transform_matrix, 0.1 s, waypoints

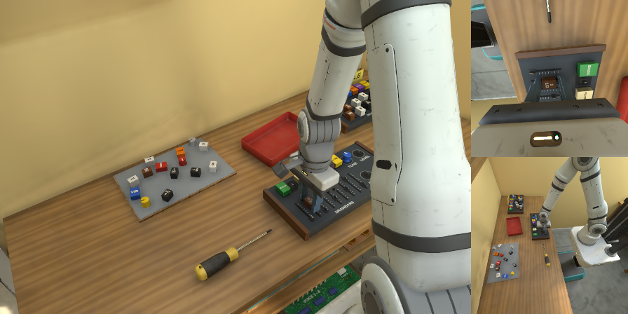R 396 -159 898, 0 0 -100, 100 -2 0, 33. Base. Camera 3 267 1541, 65 -38 -66, -55 -83 -6
matrix: 0.016 1.000 0.003 0.396 1.000 -0.016 -0.003 -0.159 -0.003 0.003 -1.000 0.898; gripper: 0.033
base: 0.000 0.000 0.000

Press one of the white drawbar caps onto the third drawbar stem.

matrix: 0.015 1.000 0.002 0.398 1.000 -0.015 -0.005 -0.158 -0.005 0.002 -1.000 0.920
